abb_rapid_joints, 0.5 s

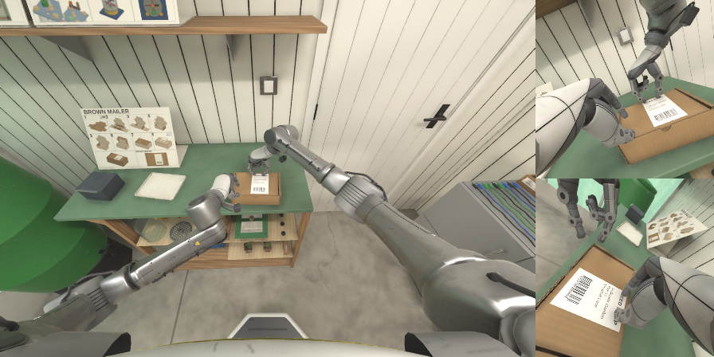R joints 56 13 -41 63 70 -69 -42, 710 42 87, 0 1 -100, 11 99 1, 15, tips 15 29 134, 16 72 135, 7 47 80, -11 44 71. L joints 15 34 -48 117 -18 -59 77, 592 123 119, 42 -25 -87, -91 -6 -41, 13, tips 15 -30 134, 16 -71 135, 7 -48 79, -11 -44 71. Torso joints 858. Base. Head 0 48. Camera 130 1 695, 67 0 -74, 0 -100 0
T_ROB_R: MoveAbsJ [55.9,12.6,-41.4,63.4,69.9,-68.6,-42.1], vmax, fine, tool0;
T_ROB_R: g_MoveTo 14.7;
T_ROB_R: Set_thumb [15.0,28.6,133.8];
T_ROB_R: Set_index [16.1,72.0,134.9];
T_ROB_R: Set_middle [7.0,46.9,80.0];
T_ROB_R: Set_ring [-10.8,43.6,71.2];
T_ROB_L: MoveAbsJ [15.3,34.3,-48.3,117.5,-17.5,-59.1,76.7], vmax, fine, tool0;
T_ROB_L: g_MoveTo 12.8;
T_ROB_L: Set_thumb [15.2,-30.5,134.5];
T_ROB_L: Set_index [16.3,-71.5,135.3];
T_ROB_L: Set_middle [6.9,-47.5,79.3];
T_ROB_L: Set_ring [-10.7,-43.5,71.3];
Set_torso [858.2];
Set_base [0.0,0.0,0.0];
Set_head [0.0,47.9];

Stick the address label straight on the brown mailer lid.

T_ROB_R: MoveAbsJ [55.9,12.2,-41.7,62.1,69.8,-68.1,-42.7], vmax, fine, tool0;
T_ROB_R: g_MoveTo 29.1;
T_ROB_R: Set_thumb [14.0,21.6,135.8];
T_ROB_R: Set_index [15.2,85.2,136.6];
T_ROB_R: Set_middle [6.9,46.9,80.4];
T_ROB_R: Set_ring [-10.8,43.6,71.6];
T_ROB_L: MoveAbsJ [26.1,41.1,-43.9,112.4,19.0,-59.9,72.6], vmax, fine, tool0;
T_ROB_L: g_MoveTo 12.2;
T_ROB_L: Set_thumb [15.2,-29.6,134.0];
T_ROB_L: Set_index [16.1,-71.1,135.2];
T_ROB_L: Set_middle [6.9,-46.6,80.1];
T_ROB_L: Set_ring [-10.7,-43.1,70.9];
Set_base [0.1,-0.2,0.0];
